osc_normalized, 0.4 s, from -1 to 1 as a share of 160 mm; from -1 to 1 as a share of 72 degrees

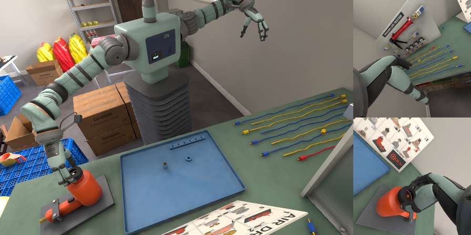R 379 -613 171, 1 1 -100, 91 -42 0, 41, tips 14 12 104, 21 66 105, 5 65 105. L 455 233 362, 0 0 -100, -100 0 0, 81, tips 13 10 103, 18 -89 104, 3 -90 105. Base. Camera 846 -544 609, -61 47 -64, 67 73 -10

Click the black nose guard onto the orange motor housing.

[0.000, 0.001, -0.031, 0.000, 0.000, 0.000, 0.36, -0.006, -0.001, 0.000, 0.000, 0.000, 0.000, 0.000, 0.000, 0.000, 0.000, 0.000, 0.000, 0.000, 0.000, 0.000, -1.00, 0.000, 0.000, 0.000, 0.000, 0.000, 0.000, 0.000, 0.000, 0.000, 0.000, 0.000, 0.000]
